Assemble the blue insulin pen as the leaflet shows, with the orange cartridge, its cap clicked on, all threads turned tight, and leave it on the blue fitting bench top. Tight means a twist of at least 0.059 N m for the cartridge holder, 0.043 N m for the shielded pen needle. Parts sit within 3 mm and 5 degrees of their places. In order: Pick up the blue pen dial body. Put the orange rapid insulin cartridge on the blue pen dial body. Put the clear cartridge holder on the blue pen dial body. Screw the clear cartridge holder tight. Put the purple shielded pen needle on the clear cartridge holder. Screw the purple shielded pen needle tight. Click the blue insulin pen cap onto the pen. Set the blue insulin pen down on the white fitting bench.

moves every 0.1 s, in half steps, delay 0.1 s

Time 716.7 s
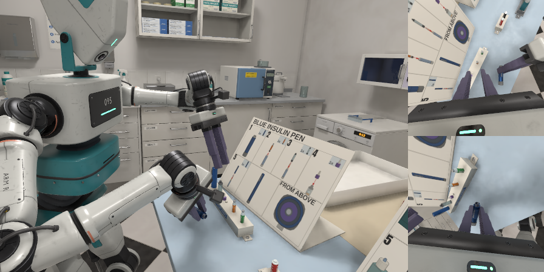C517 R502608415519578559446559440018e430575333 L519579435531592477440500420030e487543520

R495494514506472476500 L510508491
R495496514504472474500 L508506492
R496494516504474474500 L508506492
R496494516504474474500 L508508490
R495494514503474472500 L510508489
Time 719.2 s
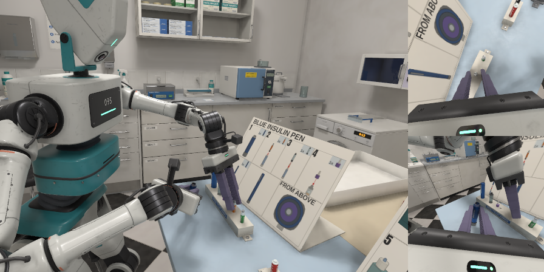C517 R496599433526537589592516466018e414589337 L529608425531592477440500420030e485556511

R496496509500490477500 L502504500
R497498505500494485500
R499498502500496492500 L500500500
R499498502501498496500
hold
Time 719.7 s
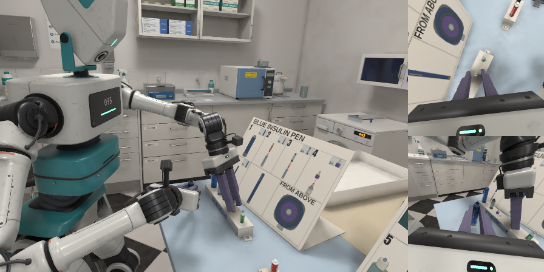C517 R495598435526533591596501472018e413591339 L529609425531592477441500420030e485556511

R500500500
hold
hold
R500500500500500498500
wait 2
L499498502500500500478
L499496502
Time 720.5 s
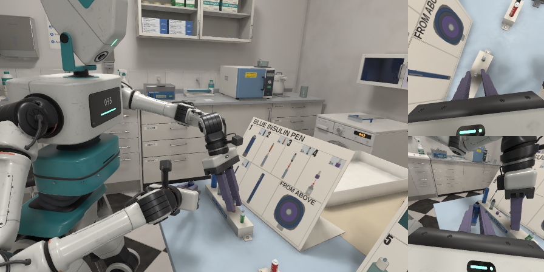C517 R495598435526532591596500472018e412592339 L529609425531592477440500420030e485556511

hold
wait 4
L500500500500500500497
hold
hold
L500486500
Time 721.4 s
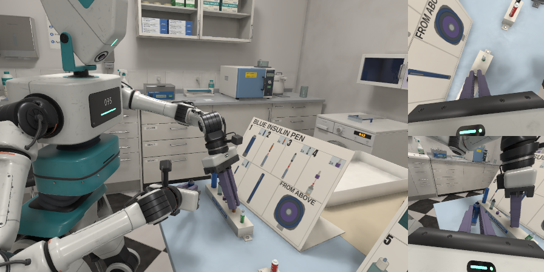C517 R495598435526532591596500472018e412592339 L529609425531592477440500420010e485556512

L500470500
L496450501
L490436502500502500500
L470430505500514502500
L451434510500528502500
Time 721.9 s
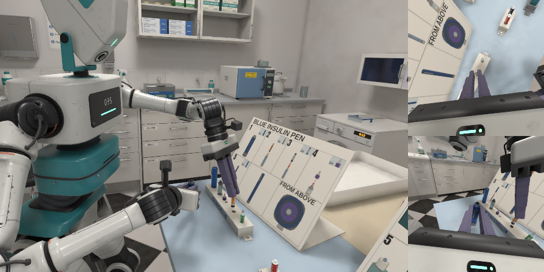C517 R495598435526532591596500472018e412592339 L527596426531592476439500421010e486552512

L437440514500536500500e503472536
L432444515500538500500
L427448514500538500500
L425454515500536502500
L424470517500522502500
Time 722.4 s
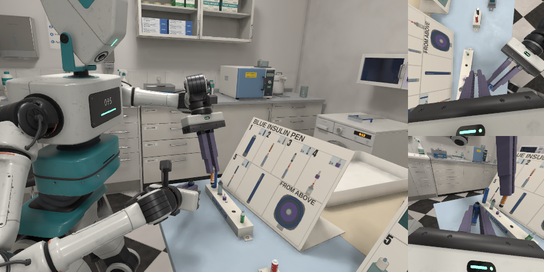C517 R495598435526532591596500472018e412592339 L509580430522592467416500446010e487545521

L424486519
L446502514502502501500
L473512507
L490514502500500502500
L496510501
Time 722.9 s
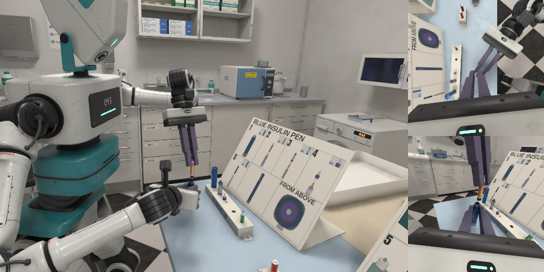C517 R495598435526532591596500472018e412592339 L495579433519592467413501451010e486545525

hold
hold
L500502500
hold
hold
hold
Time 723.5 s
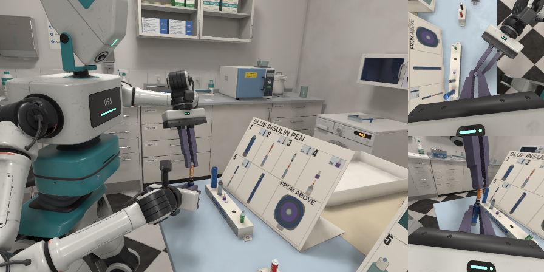C517 R495598435526532591596500472018e412592339 L495580433519592467413500451010e486546525

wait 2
L500502502
L500504502
L500506500
L500508500
L500508500
L500508500
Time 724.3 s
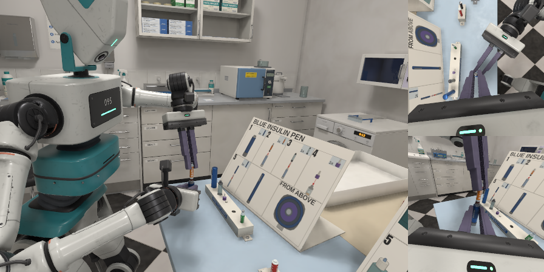C517 R495598435526532591596500472018e412592339 L495582433519592467413500451010e486547526

L500508500
L500508500
hold
L500502500
hold
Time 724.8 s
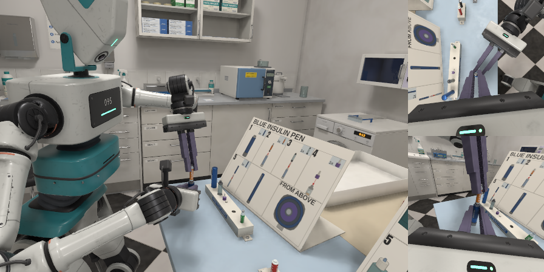C517 R495599435526532591596500472018e412592339 L495583433519592467413500451010e486548526

hold
L500500500500500500520
hold
hold
hold
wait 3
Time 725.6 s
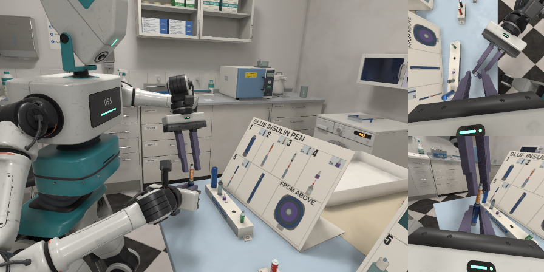C517 R495598435526532591596500472018e412592339 L495583433519592467413500451030e486548526

hold
L500500500492458517500
L500500500483416531500
L500500500480400536500
L500496500482404534500
L500478500485432524500
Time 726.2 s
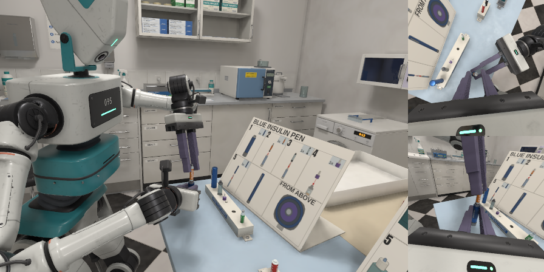C517 R495598435526532591596500472018e412592339 L495583433518593467449480416030e485551525

L505458503491462515500e503480497
L529458515494474510500e502474510
L553472530498478509500
L564504542505480511500
L563532544512482514500
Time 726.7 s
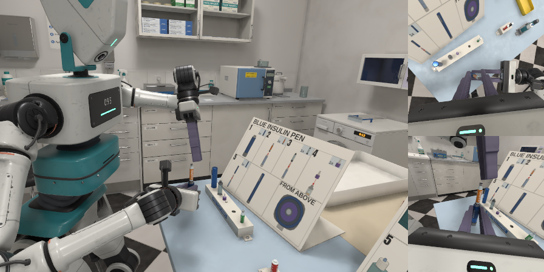C517 R495599435526532591596500472018e412592339 L501575437518593467492468406030e486548525

L556556542523488517500
L547568540531494517500e506486474
L540572535533498516500e506480467
L535574534531498515500e506488459
L527576524521488511500
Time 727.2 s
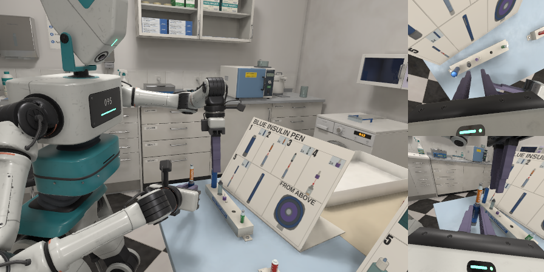C517 R495599435526532591596500472018e412592339 L516590448505599490505490401030e486546522

L515574511509478504500
L505556503502476500500
L500534502500476498500
L500520500500484498500
L500512500
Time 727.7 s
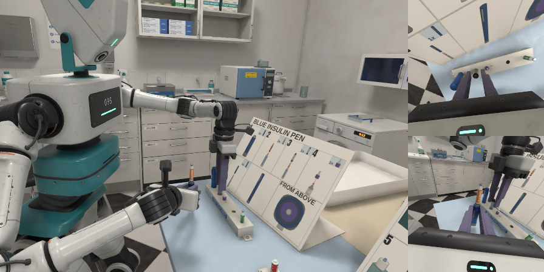C517 R495598435526532591596500472018e412592339 L519607452500600500523500403030e486551518

L500506500
hold
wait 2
L500500500500500500481
L498500500
hold
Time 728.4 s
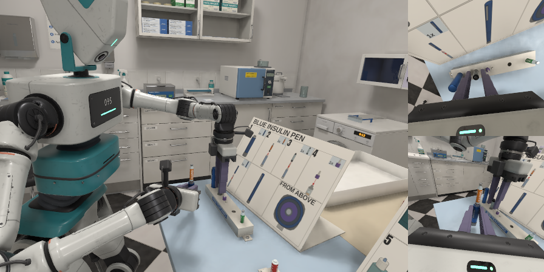C517 R495598435526532591596500472018e412592339 L519608452500600500525500403030e486552518

hold
hold
hold
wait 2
L500488498500488500500
L500474498500478500500
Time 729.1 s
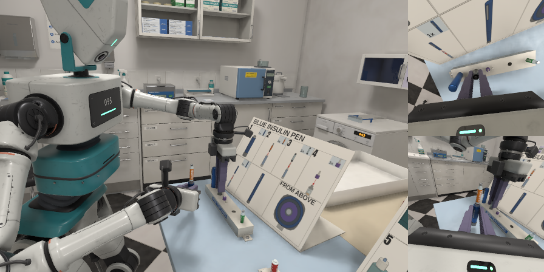C517 R495598435526532591596500472018e412592339 L519608452500600500527500404016e486552518

L498456500500474500500
L498442499500474500500e504468499
L487426491500474500500e506438499
L477418483500474502500e505422495
L469414477500474502500e499420490
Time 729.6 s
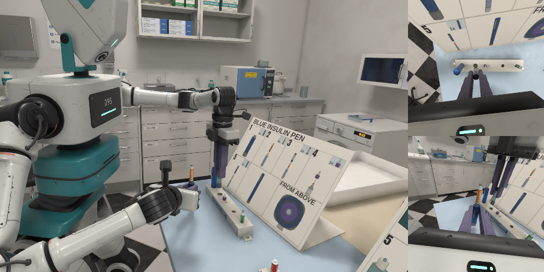C517 R495598435526532591596500472018e412592339 L517593450501600500550500413016e487544517

L465416474500476502500e495416487
L462416472500476502500e490420484
L460416471498474500500e487428483
L457426470500474500500e484436479
L455440468500474502500e485448473
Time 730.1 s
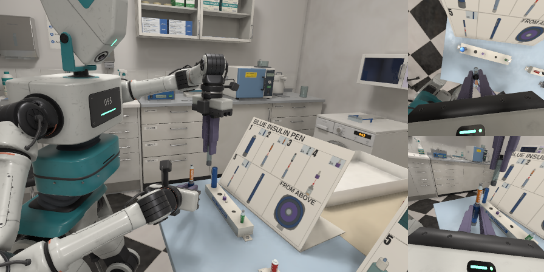C517 R495599435526532591596500472018e412592339 L507569443500600500569500428016e485521513

R500500500 L451464463500474502500e489468472
L449488461500474500500
L464504472500476500500
L482512486498478500500
L493512496499486502500
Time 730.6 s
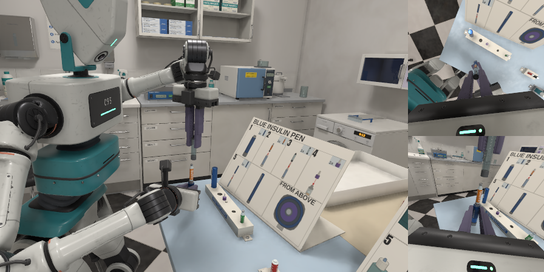C517 R495598435526532591596500472018e412592339 L495564434500600501585500447016e483513506

L498508500500494500500
L500504500500498500500
hold
hold
hold
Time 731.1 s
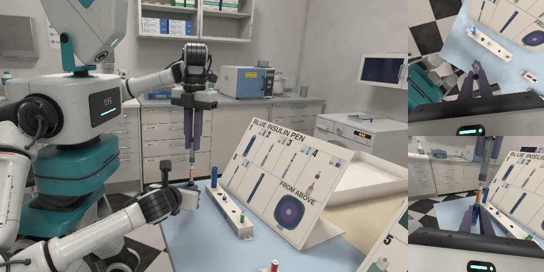C517 R495598435526532591596500472018e412592339 L495565434499600500587501451016e483514506

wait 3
L500504500
L498508500
L499514502
L500520502
L500532500
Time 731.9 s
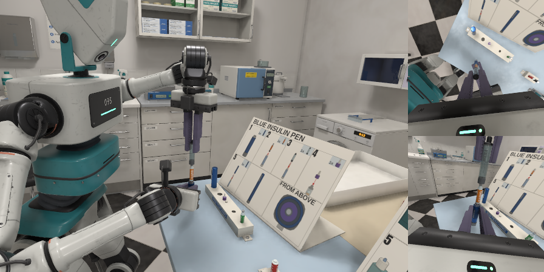C517 R495598435526532591596500472018e412592339 L495567434499600500587501451016e483515507

L500542500
L500542500
L500538500
L500532500
L500524500
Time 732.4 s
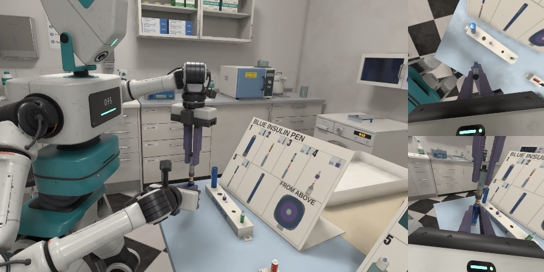C517 R495598435526532591596500472018e412592339 L495578434499600500587501451016e485520508

L500514500
L500508500
L500506500
L500506500
L500504500
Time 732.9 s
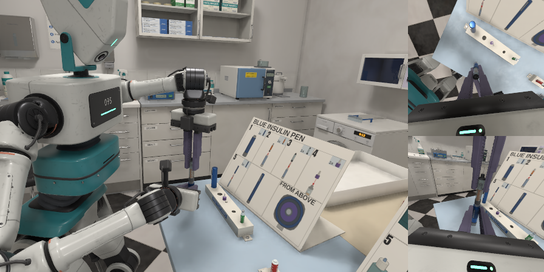C517 R495598435526532591596500472018e412592339 L495581434499600500587501451016e485523508

L500502500
L500502500
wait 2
L500502500500546498500e500498500
L500502500500590498500
L500502500500606500500
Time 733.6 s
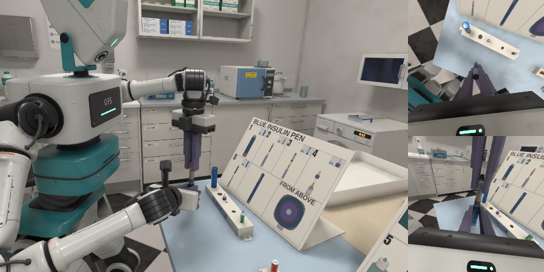C517 R495599435526532591596500472018e412592339 L495582434500600500573500432016e485523508

L500502500500606500500
L500502500500606500500e501508498
L500502500500608500500
L500502500500608500500
L500502500500606500500
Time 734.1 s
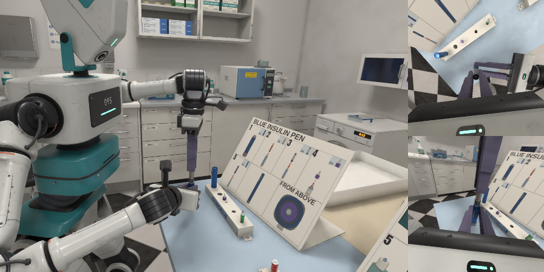C517 R495599435526532591596500472018e412591339 L495582434499600500480500402016e486526508

L500502500500606500500e500504500
L500502502500606500500
L500502500500606500500
L500502500500608500500
L500502500500608500500e500502500
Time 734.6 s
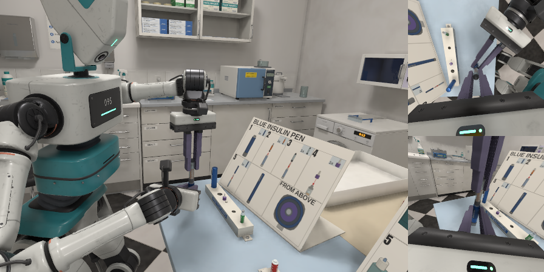C517 R495599435526532591596500472018e412592339 L495582434499600500406499465016e486528508

L500502502500606500500
L500502502500606498500
L500502500500606498500
L502502500502606500500
L502502500500606500500e500502494
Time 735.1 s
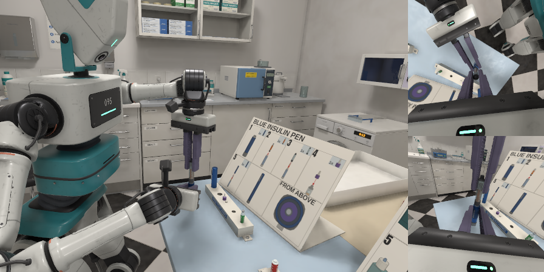C517 R495599435526532591596500472018e412592339 L495582434500600500421500562016e486530508

L500504500500608500500
L500502502500608500500
L500502500500606500500
L500502500500606500500e499490504
L500502500500606500500e498476507
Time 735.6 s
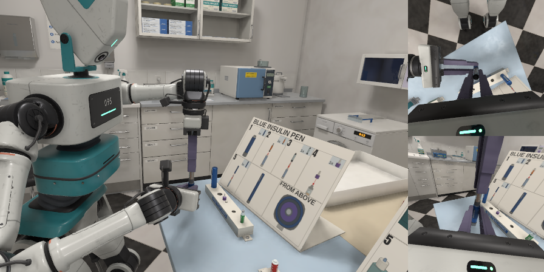C517 R495599435526532591596500472018e412592339 L495582434500600500511500599016e487531507

L500502500500600500500
L500502500500574500500
L500502500500542500500
L500502500500518500500
hold
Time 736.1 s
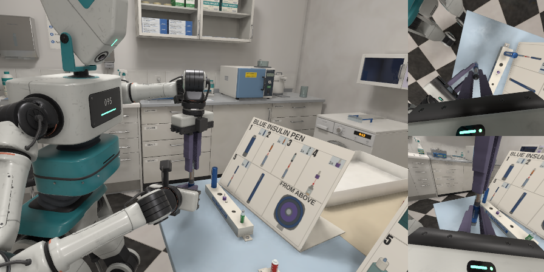C517 R495599435526532591596500472018e412592339 L495582434500600500571500570016e486529507

hold
L500502500500498500510
hold
hold
hold
hold
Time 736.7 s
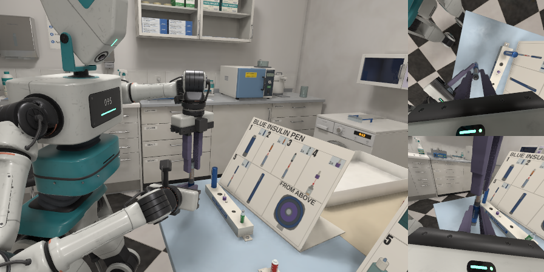C517 R495598435526532591596500472018e412592339 L495583434500600500572500570026e486530508

hold
L500500500500454500500
L500498500500408500500e499488502
L500498500500392500500
L500498500500392500500
L500500500500392500500
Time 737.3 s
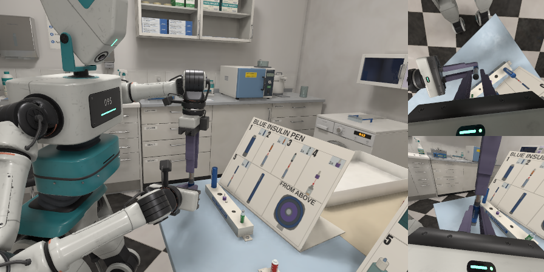C517 R495598435526532591596500472018e412592339 L495582434500600500514500599026e486528508

L500500500500392500500e499488502
L500500500500392500500
L500500500500392500500
L500500500500390502500e498490500
L500498500500390502500
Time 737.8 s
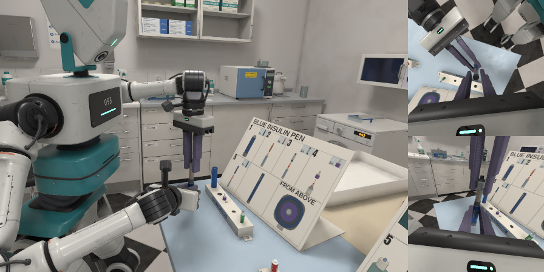C517 R495599435526532591596500472018e412592339 L495582434500600500422500563026e486526508

L500498500500392500500
L500500500502392500500e498488499
L500500500502392500500
L500500500500392500500
L498500500498392500500e499490502
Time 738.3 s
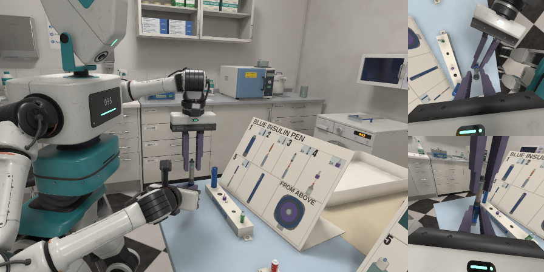C517 R495598435526532591596500472018e412592339 L495582434500600500406500465026e485523508

L500500500500392500500
L500498500500392500500e496482499
L500498500500392500500
L500500500500392500500
L500500500500392500500e496484501
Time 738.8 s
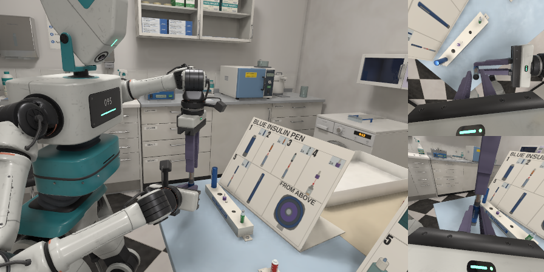C517 R495599435526532591596500472018e412592339 L495582434500600500483500401026e485519508

L500500500498392500500
L500498500498392500500
L500500502500390500500e494482500
L500500500500398500485
L500500498500436500500
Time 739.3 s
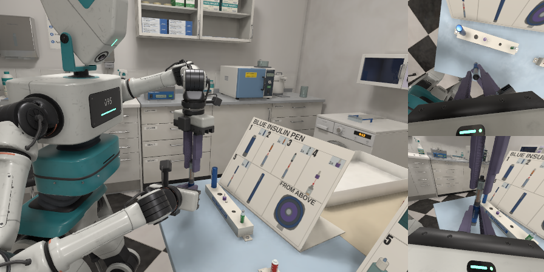C517 R495599435526532591596500472018e412592339 L495582434500600500576500435026e483515508

L498500500500476500500
L500500500
hold
hold
L500500500
hold
